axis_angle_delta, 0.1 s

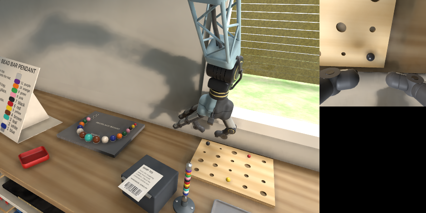R 915 -169 67, 20 7 -98, -7 100 6, 35, tips 0 -31 158, 30 125 157, 0 28 160, -30 125 157. Camera 277 -290 480, 79 42 -44, 48 -87 3

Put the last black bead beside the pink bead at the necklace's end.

position: 0.0 0.0 -1.8; gripper: 2.6; thumb: 0.0 0.5 0.0; index: 0.0 -0.1 0.0; middle: 0.0 -0.5 0.0; ring: 0.0 0.0 0.0
